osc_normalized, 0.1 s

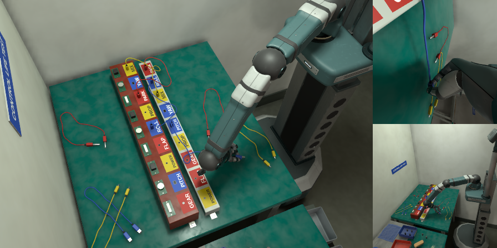R 449 211 31, -58 28 -77, -38 -92 -5, 2, tips 16 35 124, 16 58 125, 7 45 63. Base. Camera 879 729 1226, -21 -51 -83, -92 38 0

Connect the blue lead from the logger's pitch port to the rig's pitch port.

[0.000, 0.000, 0.000, 0.000, 0.000, 0.000, 1.00, 0.000, 0.000, 0.000, 0.000, 0.000, 0.000, 0.000, 0.000, 0.000, 0.000, 0.000, 0.000]
